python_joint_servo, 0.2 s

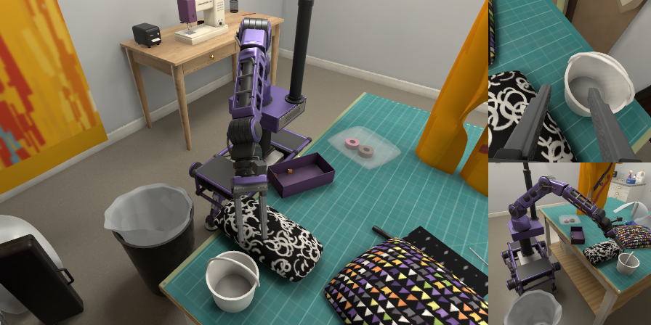R joints -36 48 -3 68 25 21 142, 655 474 148, 50 50 -71, 77 -63 10, 44. Torso joints 46. Camera 997 726 730, -59 -48 -65, -63 78 0
arm.servo_j([-0.633, 0.840, -0.053, 1.182, 0.441, 0.373, 2.483])
arm.gripper.move(0.044)
torso.move(0.046)

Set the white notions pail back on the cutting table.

arm.servo_j([-0.639, 0.748, -0.072, 1.236, 0.434, 0.420, 2.495])
torso.move(0.045)
